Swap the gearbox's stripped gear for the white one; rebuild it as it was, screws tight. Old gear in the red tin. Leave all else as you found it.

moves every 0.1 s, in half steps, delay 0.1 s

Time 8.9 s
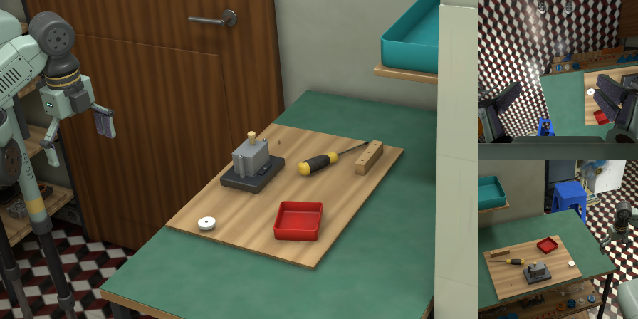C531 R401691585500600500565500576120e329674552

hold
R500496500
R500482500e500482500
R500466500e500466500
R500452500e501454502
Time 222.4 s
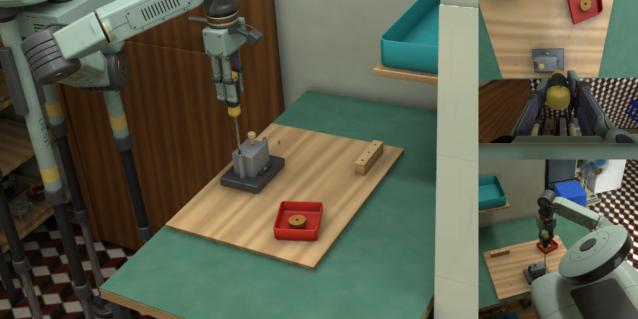C531 R475688628500600500438500421031e390651611

R496506497502626499500e496506497
R500506496503626501500e497504499
R500506500501624502500e501506497
R498506501500626500500e497502499
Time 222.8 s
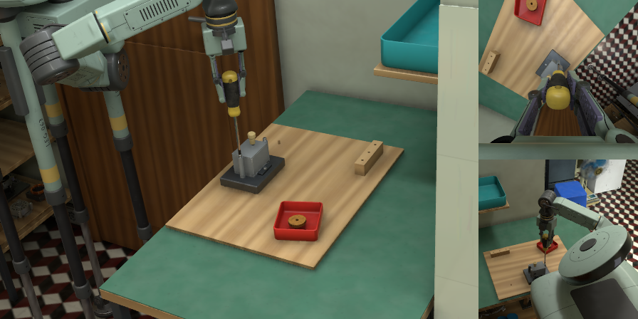C531 R475688628500600500400500499031e389651611

R498506501500616500500e493500499
R497506499502574499500
hold
hold
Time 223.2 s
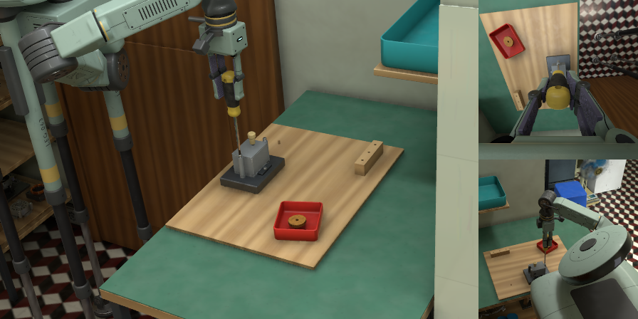C531 R474688628500600500421500561031e389651611

hold
R500496500
R500488500
R500486500
R500490500500492500500
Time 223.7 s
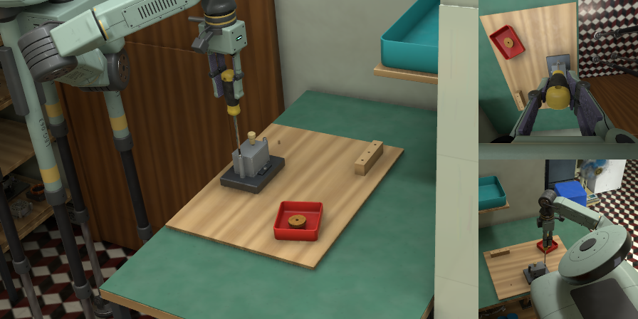C531 R474687628500600500421500561031e388650612

R502496499500450500500
R503500498500404500500e526548472
R502502499500382500500
R503500501500376500500e523536483
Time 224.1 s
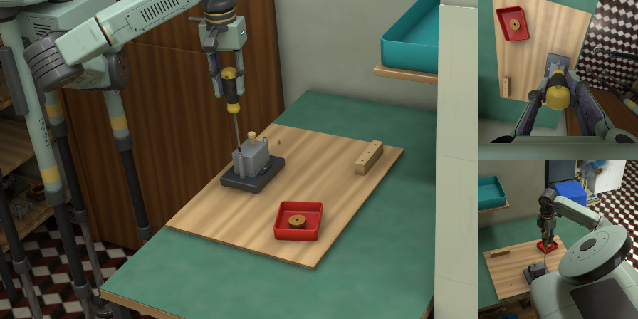C531 R474686628500600500402500521031e391654609

R504500503498376501500e513512495
R504500503498376501500e508504498
R501500502500376500500e502500499
R502500503500374500500e498496501
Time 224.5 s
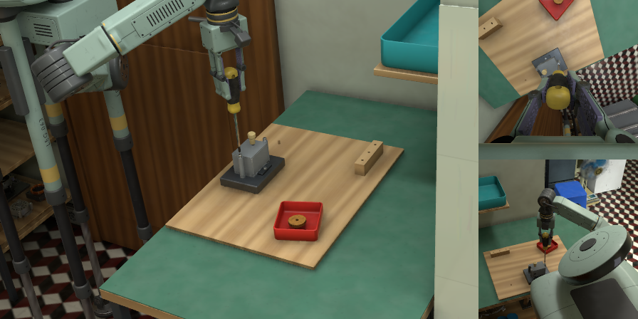C531 R475686628500600500422500437031e394659607

R502500503500376500500e500500500
R499500503500376500500e502502499
R498500501500378500500e498500501
R499498503500376500500e498500501
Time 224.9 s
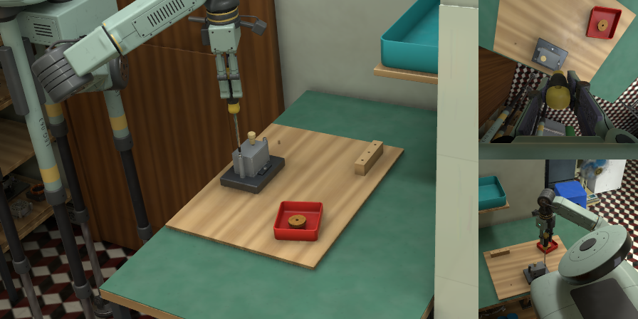C531 R475686629500600500500500400031e395659607

R497498504500374500500e502504499
R497500502500374500500e497500499
R498500501500378500500e496498500
R498500501500378500500e501506497
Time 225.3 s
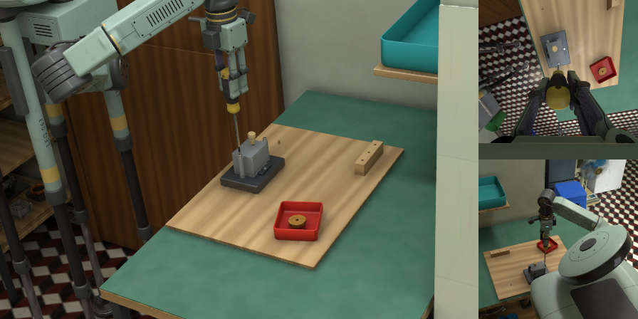C531 R475686629500600500578500438031e394660607

R497500499500374500500e497502499
R496500497500376500500e496498500
R496498497500378500500e500502500
R497498499500378500500e500502500
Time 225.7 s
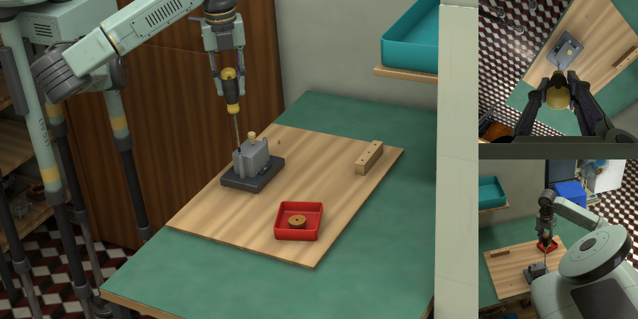C531 R474686629500600500597500522031e394660607

R499500498500376500500e497494502
R500500500498384501500e497494502
R499500498500424500500e498498501
R499500498500468500500
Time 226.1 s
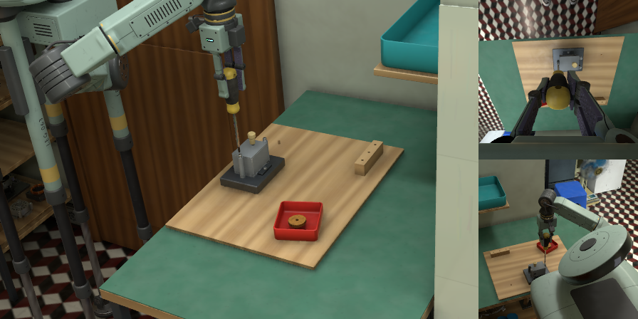C531 R474686629500600500549500587031e393660607

hold
hold
R503502501
R502506499
R502508499
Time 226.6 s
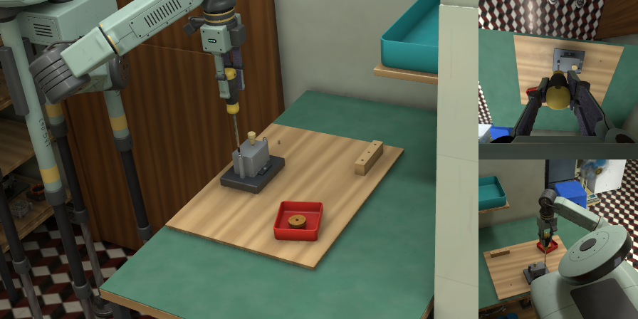C531 R474686629500600500544500590031e393660607

R500510500500508500500
R501508502500550500500
R499506503500594500500
R501506502500618500500e473444529
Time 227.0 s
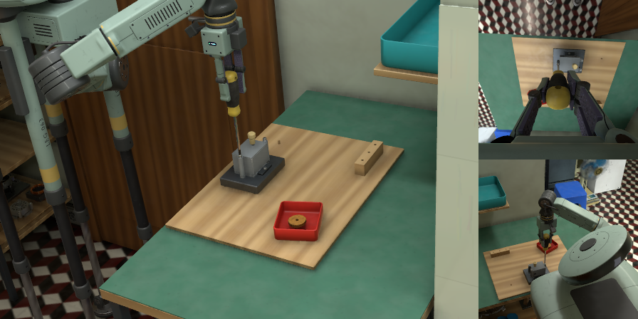C531 R474688629500600500556500583031e393659607

R501506502500622500500e482462521
R501508502500624500500e496484509
R503508501500626500500e503498501
R504508503500626500500e505504497
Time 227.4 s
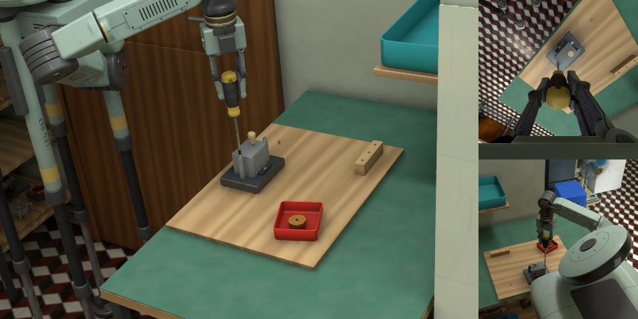C531 R474688629500600500599500511031e389651611

R504506500500624500500e507508496
R504506500500624500500e506510494
R503506496502624499500e502502499
R503506496502624499500e499502498
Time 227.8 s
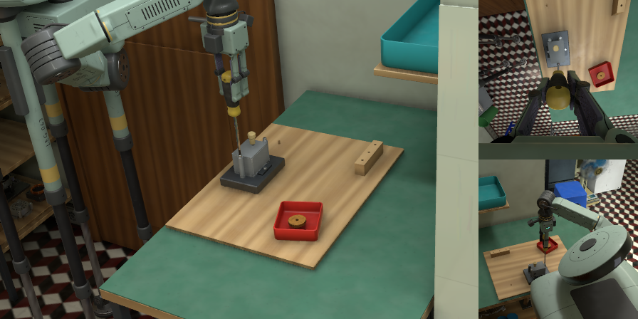C531 R475688629500600499570500429031e390652611

R502506495502624499500e501506497
R503506498500624500500e503508496
R503506496500622500500e497502499
R503506496500626500500e497502499
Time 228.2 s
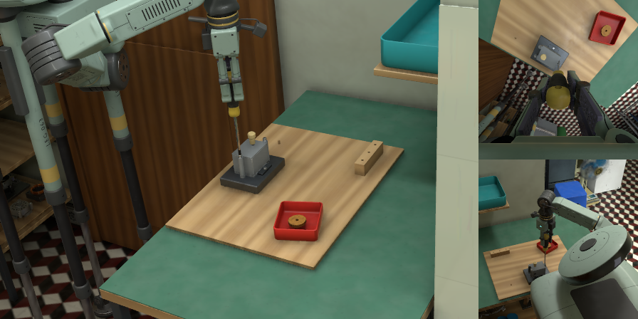C531 R475688629500600500489500401031e390652611

R499506498499626498500e495506496
R499506498499622498500e497510495
R499506498499624498500e493502499
R499506494502624499500e492498502
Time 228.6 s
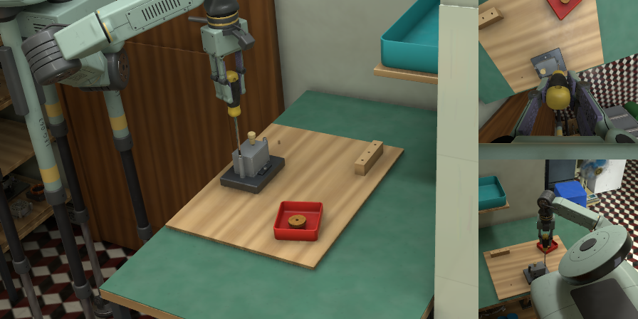C531 R475688628500600500415500447031e390652611

R497506495502624499500e493502499
R499506498500626500500e495502498
R500506500498616501500e494498501
R501506502498576501500
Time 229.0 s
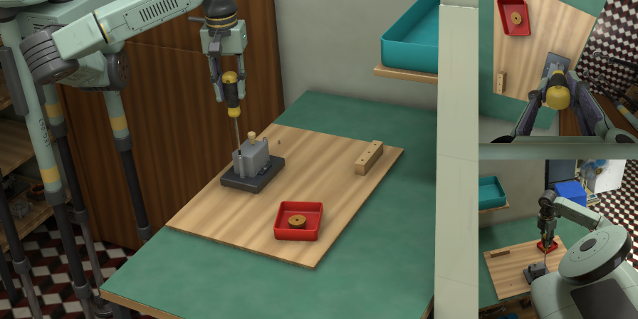C531 R474688628500600501405500532031e389651611

R497506499499528498500
R499506498499504498500
hold
R502504499
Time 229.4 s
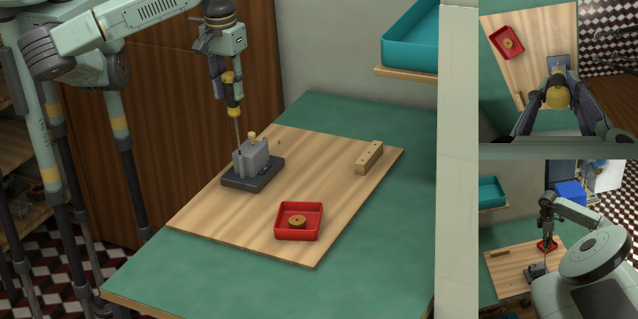C531 R474688628500600500422500562031e388650612

R500496500
R500488500
R500486500
R502492499500490500500
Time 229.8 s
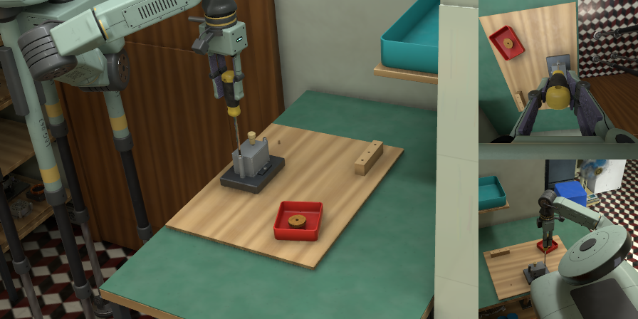C531 R474687628500600500422500562031e388650612

R502498499500450500500
R502500499500404500500e525550470
R503500501500380500500
R503500501500378500500e523540480
